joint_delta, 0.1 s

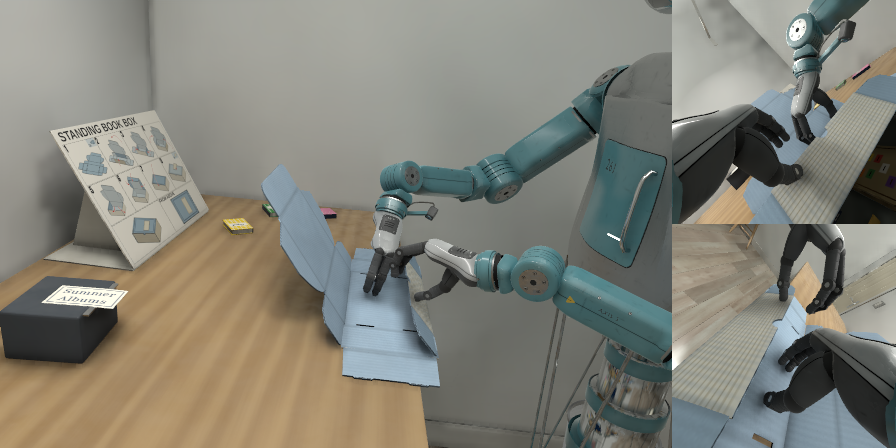R joints 45 13 -42 74 57 -65 -54, 531 -41 18, 18 -1 -98, 14 99 2, 46, tips 15 16 124, 21 78 125, 4 77 126. L joints 2 14 -23 113 17 -30 -5, 476 64 71, 53 -31 -79, -68 39 -62, 41, tips 16 -21 124, 21 -77 125, 4 -77 125. Torso joints 364. Base. Camera 601 870 439, 2 -95 -32, -100 -5 8

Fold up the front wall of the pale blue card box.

R496497497484501505490502t501500501i501503501 L464514507546518491482503t498504500i500500500m500500500 B500500500
